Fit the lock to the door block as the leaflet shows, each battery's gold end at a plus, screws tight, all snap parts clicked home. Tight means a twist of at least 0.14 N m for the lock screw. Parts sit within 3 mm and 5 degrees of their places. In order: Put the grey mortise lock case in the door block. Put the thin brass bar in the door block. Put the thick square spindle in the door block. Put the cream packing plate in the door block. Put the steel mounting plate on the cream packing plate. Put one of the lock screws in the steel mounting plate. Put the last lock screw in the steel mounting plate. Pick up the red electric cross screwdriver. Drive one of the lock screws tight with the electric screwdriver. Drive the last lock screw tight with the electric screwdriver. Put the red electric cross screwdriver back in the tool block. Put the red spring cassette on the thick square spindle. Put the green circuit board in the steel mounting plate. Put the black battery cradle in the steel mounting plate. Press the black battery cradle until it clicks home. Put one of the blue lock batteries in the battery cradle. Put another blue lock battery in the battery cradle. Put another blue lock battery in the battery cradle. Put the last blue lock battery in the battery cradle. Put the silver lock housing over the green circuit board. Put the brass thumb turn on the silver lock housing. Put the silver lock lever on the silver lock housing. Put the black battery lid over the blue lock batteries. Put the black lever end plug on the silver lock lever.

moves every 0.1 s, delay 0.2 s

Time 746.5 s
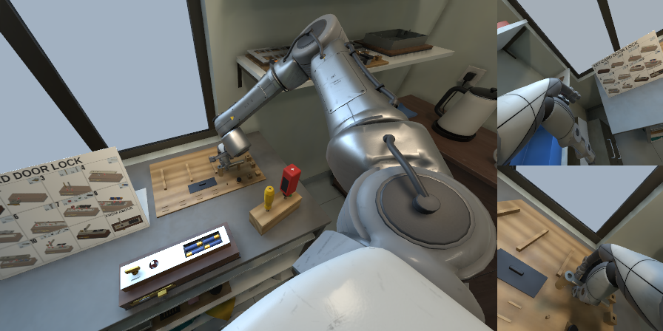C546 R480651394499600502460498592011t516538633i525565635m507565635r489543568e546533366 L350549215500600500563500422104t509510633i525388635m507387635r489387631e385553129 E461546

Rt501520493r500500497
Rt501520492r500501497
Rt501520492r500501497
Rt501520492r500501497
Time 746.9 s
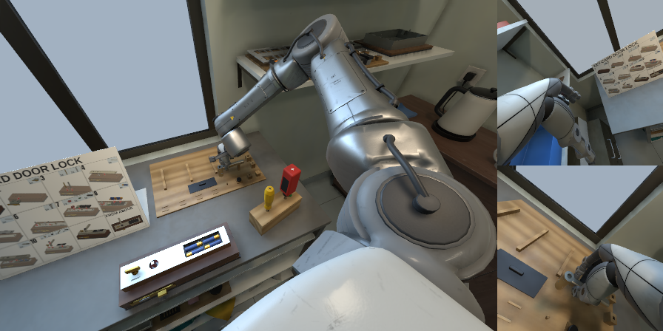C546 R480651394499600502460498592011t516537634i526564635m507564635r489544565e546533366 L350549215500600500563500422104t509510633i525388635m507387635r489387631e385553129 E461546

R501496499t501520493
R501491499t501520493r500501498
R501487500t501520493
R501485500t501520493r500502499
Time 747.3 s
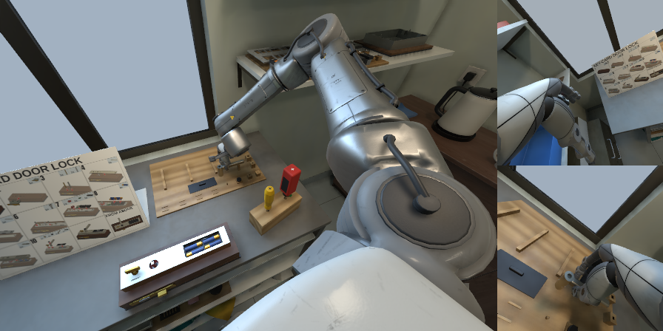C546 R480650394499600502460498592011t516537634i526564635m507564635r489545561e546532366 L350549215500600500563500422104t509510633i525388635m507387635r489387631e385553129 E461546

R501483499t501520492
R501483499t501520493
R501486500t501520493
R500488498t501520493
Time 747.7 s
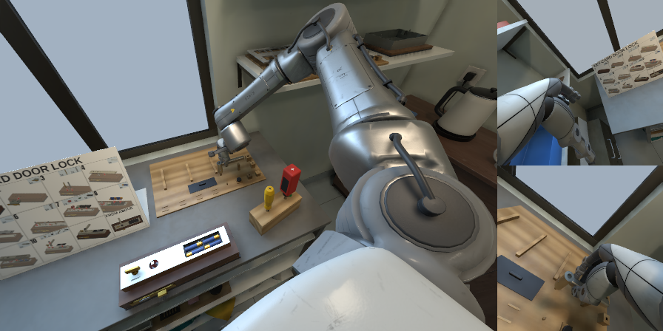C546 R480643394499600502460498592011t516537634i526564635m507564635r489547560e548528365 L350549215500600500563500422104t509510633i525388635m507387635r489387631e385553129 E461546

R496485489500495500500t501520493
R492480479500490500500t501520492
R488482469500485500500t501520492e498484496
R485485463500482500500t501520493
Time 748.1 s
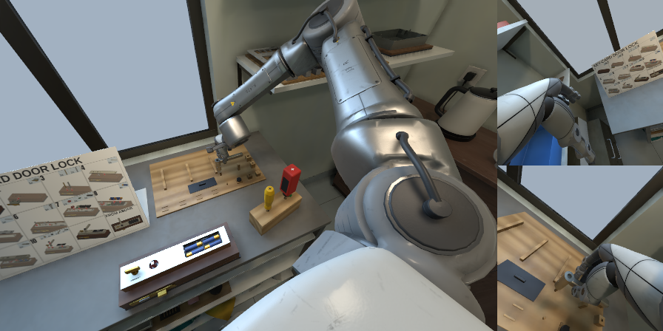C546 R478637389499600502454498589011t516537634i526564635m507564635r489547560e550523364 L350549215500600500563500422104t509510633i525388635m507387635r489387631e385553129 E461546

R483489460500481500500t501520493
R483490460499481500500t501520493i498490496
R483491460499481500500t501520493
R483491459499480500500t501520493
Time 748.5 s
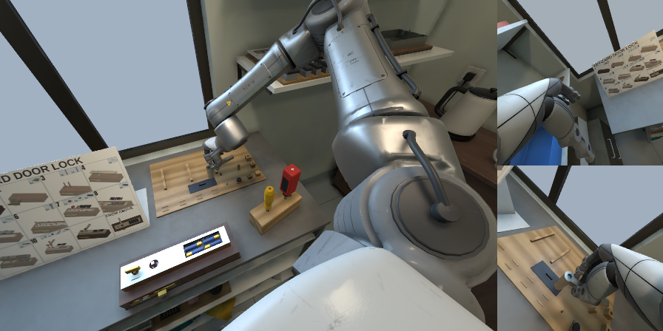C546 R471632373499600502432498573011t516537634i526564635m507564635r489547560e548518363 L350550215500600500563500422104t509510633i525388635m507387635r489387631e385554129 E461546

R483492459499480500500t501520493e483490497
R483492460500481501500t501520493e481491497
R483492460500481500500t501520493e480492497
R484492460499481500500t501520493e479492496
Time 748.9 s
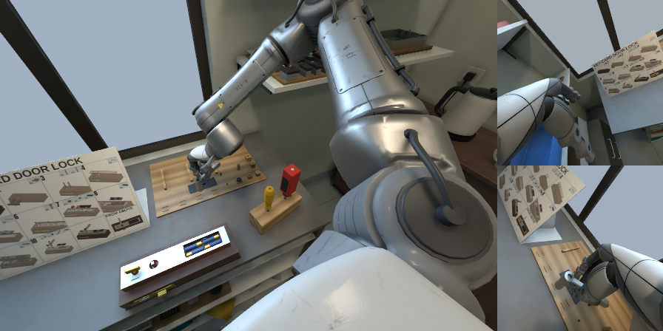C546 R463629356498600501414498550011t516537634i526564635m507564635r489547560e542515362 L350550215500600500563500422104t509510633i525388635m507387635r489387631e385554129 E461546

R484493460499480500500t501520493e477491495
R483493460500480500500t501520493e472491493
R483493460500481500500t501520493e471491492
R483494460499481501500t501520493e470490491
